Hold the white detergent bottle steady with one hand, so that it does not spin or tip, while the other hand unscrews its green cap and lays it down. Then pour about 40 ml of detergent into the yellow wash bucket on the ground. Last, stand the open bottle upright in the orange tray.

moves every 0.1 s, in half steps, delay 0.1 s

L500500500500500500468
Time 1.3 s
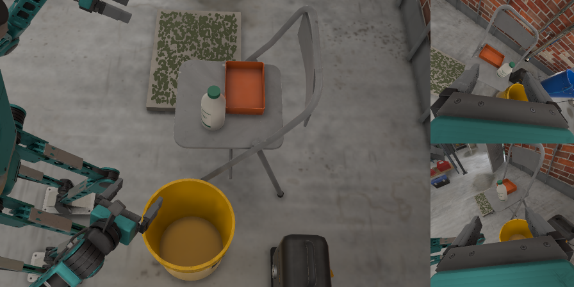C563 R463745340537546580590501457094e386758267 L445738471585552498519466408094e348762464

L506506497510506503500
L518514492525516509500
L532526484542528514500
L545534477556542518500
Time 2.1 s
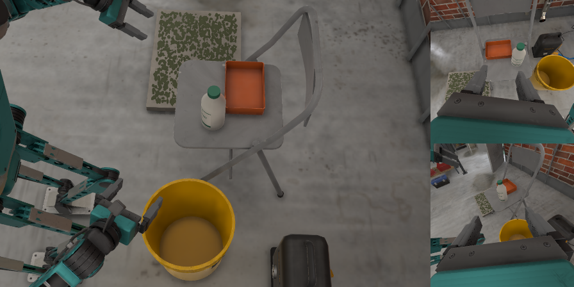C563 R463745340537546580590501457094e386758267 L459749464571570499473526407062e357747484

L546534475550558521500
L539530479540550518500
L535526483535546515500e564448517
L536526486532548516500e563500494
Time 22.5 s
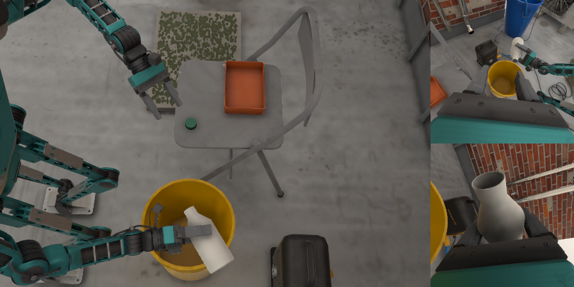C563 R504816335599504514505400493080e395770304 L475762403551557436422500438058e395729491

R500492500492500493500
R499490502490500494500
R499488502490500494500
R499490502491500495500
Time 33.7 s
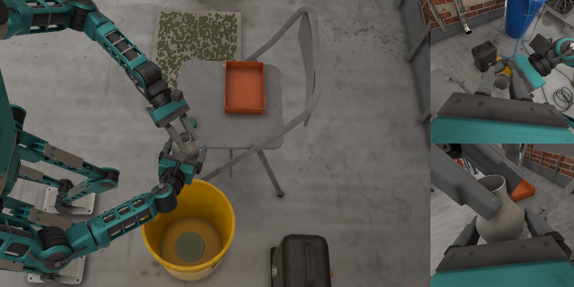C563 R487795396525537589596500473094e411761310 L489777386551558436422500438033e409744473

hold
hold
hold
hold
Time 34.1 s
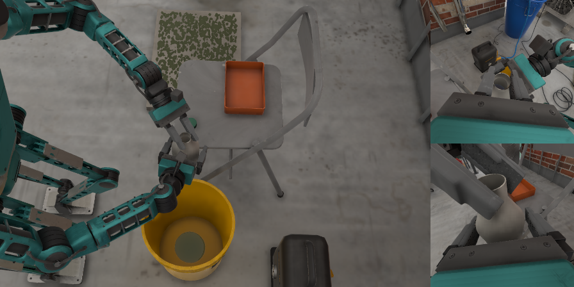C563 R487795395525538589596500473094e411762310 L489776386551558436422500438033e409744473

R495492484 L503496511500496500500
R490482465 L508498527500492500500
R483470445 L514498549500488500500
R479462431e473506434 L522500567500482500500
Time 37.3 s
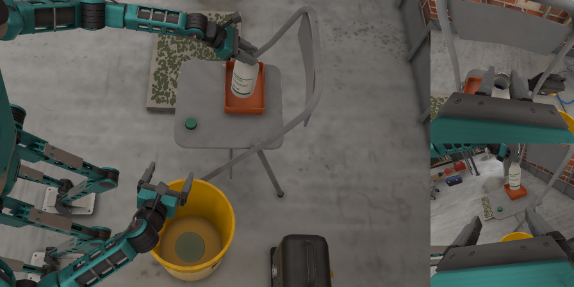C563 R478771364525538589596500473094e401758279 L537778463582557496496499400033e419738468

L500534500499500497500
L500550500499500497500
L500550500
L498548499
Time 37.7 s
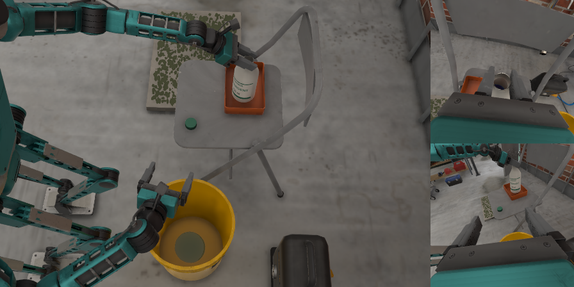C563 R478771364525538589596500473094e401758279 L538786463583555496496499400033e419740466

L498536499
L500524500
L499512502
L500504500
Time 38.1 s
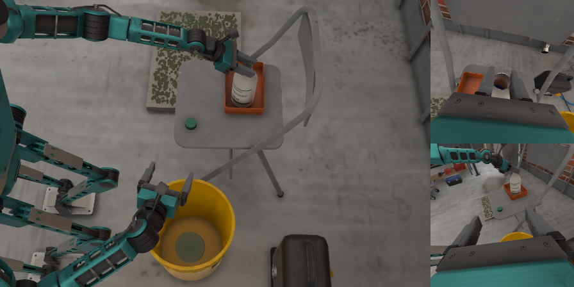C563 R478771364525538589596500473094e401758279 L538793463583555496496499400033e421742462

hold
hold
R500500500
hold
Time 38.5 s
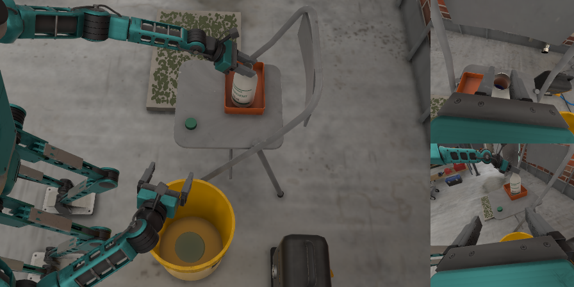C563 R478771364525538589596500473094e401758279 L538793463583555496496499400033e421742462

L497502501
L497502501499500502529
hold
L500500500
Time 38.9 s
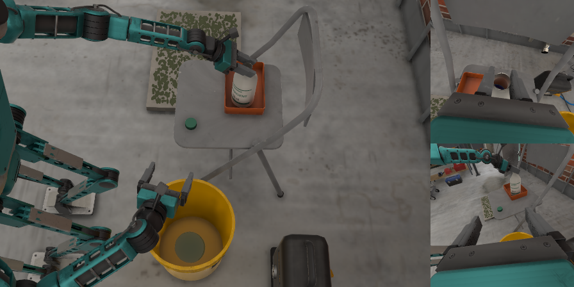C563 R478771364525538589596500473094e401758279 L537793463583555496496499400033e421742462

L500500500
hold
hold
L498498499500500500531
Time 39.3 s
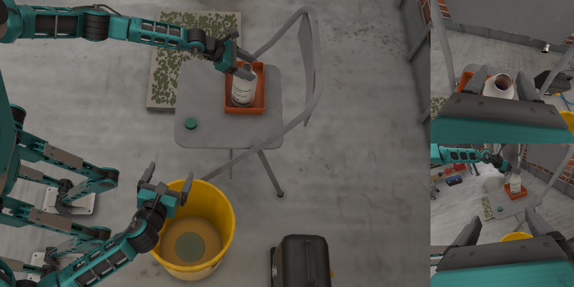C563 R478771364525538589596500473094e401758279 L537794463583556496496499400062e421742462

L487488499
L469478501
L451464505
L441450504
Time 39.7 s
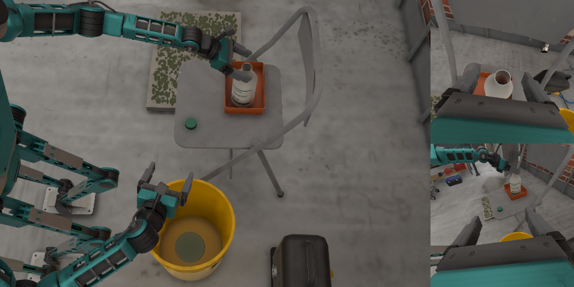C563 R478771364525538589596500473094e401758279 L533790463583556496496499400093e417743466

L436438503
L437432502
L442426502e448470556
L449426501e458462550
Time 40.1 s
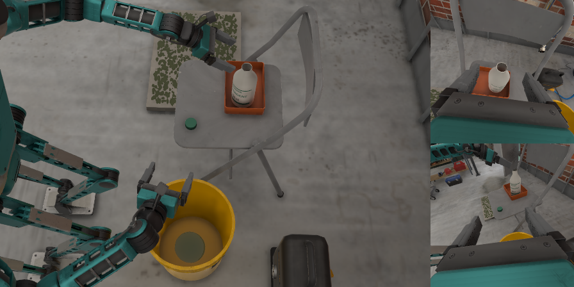C563 R478771364525538589596500473094e401758279 L519776464583556496496499400093e403742479

L463442500
L477464501
L490482501
hold
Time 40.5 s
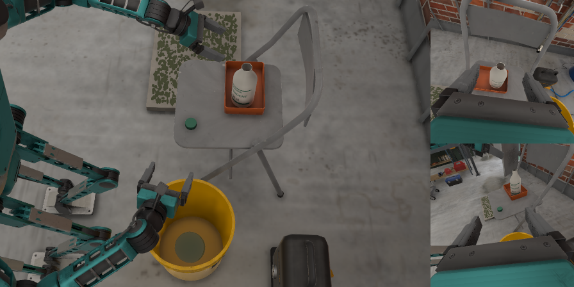C563 R478771364525538589596500473094e401759279 L512765464583556496496499400093e396735488

hold
hold
hold
L501502498
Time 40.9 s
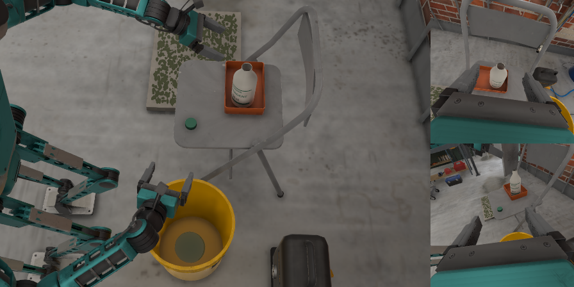C563 R478771364525538589596500473094e401759279 L511765464583556496496499400093e395735488

hold
hold
hold
hold
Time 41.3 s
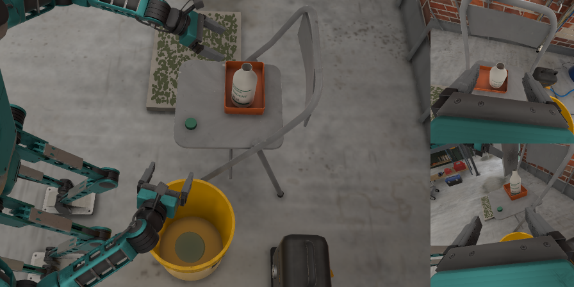C563 R478771364525538589596500473094e401759279 L512765464583556496496499400093e395735488

hold
hold
hold
hold
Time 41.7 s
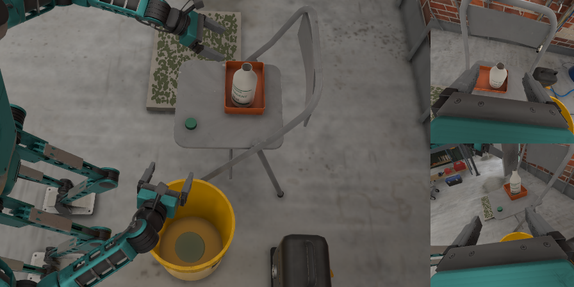C563 R478771364525538589596500473094e401759279 L512765464583556496496499400093e395735488

hold
hold
hold
hold
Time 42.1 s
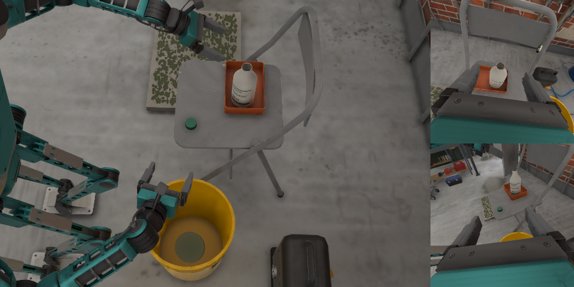C563 R478771364525538589596500473094e401759279 L512765464583556496496499400093e395735488

hold
hold
hold
hold
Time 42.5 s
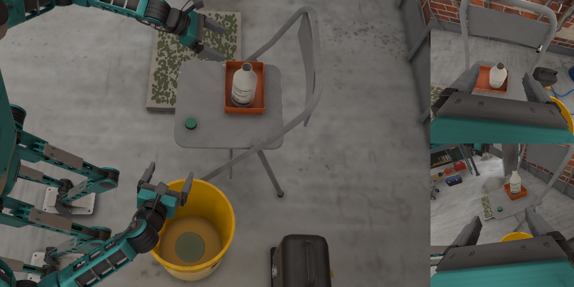C563 R478771364525538589596500473094e401759279 L512765464583556496496499400093e395735488

done
